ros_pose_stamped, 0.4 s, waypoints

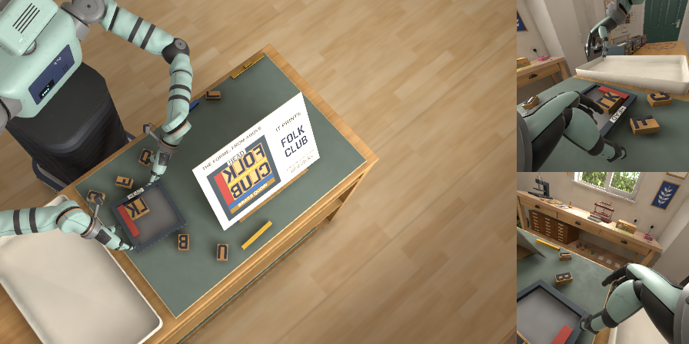R 578 -281 153, 16 42 -89, 94 -34 0, 42, tips 13 2 105, 13 76 105, 5 36 62. L 488 -65 83, -45 -35 -82, -62 78 0, 43, tips 13 -1 105, 13 -77 106, 6 -37 62. Base. Camera 1037 -435 1814, -14 31 -94, 84 54 6
right_pose: {position: {x: 0.5783, y: -0.2814, z: 0.1534}, orientation: {x: -0.797, y: -0.558, z: -0.190, w: 0.131}}
right_gripper: {position: 0.0419}
right_thumb: {thumb_x: 0.0128, thumb_y: 0.0017, thumb_z: 0.1047}
right_index: {index_x: 0.0125, index_y: 0.0764, index_z: 0.1054}
right_middle: {middle_x: 0.0053, middle_y: 0.0362, middle_z: 0.0622}
left_pose: {position: {x: 0.4881, y: -0.0653, z: 0.0829}, orientation: {x: 0.314, y: -0.901, z: 0.097, w: 0.283}}
left_gripper: {position: 0.0430}
left_thumb: {thumb_x: 0.0131, thumb_y: -0.0013, thumb_z: 0.1047}
left_index: {index_x: 0.0126, index_y: -0.0770, index_z: 0.1056}
left_middle: {middle_x: 0.0056, middle_y: -0.0367, middle_z: 0.0621}
base: {forward: 0.0000, left: 0.0000, turn_left: 0.000}

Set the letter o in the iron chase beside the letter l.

right_pose: {position: {x: 0.5784, y: -0.2819, z: 0.1532}, orientation: {x: -0.797, y: -0.558, z: -0.190, w: 0.130}}
right_gripper: {position: 0.0414}
right_thumb: {thumb_x: 0.0127, thumb_y: 0.0018, thumb_z: 0.1047}
right_index: {index_x: 0.0122, index_y: 0.0765, index_z: 0.1053}
right_middle: {middle_x: 0.0053, middle_y: 0.0362, middle_z: 0.0623}
left_pose: {position: {x: 0.4612, y: -0.0048, z: 0.0694}, orientation: {x: 0.157, y: -0.938, z: 0.049, w: 0.306}}
left_index: {index_x: 0.0127, index_y: -0.0771, index_z: 0.1056}
left_middle: {middle_x: 0.0056, middle_y: -0.0362, middle_z: 0.0615}
base: {forward: 0.0000, left: -0.0001, turn_left: 0.000}
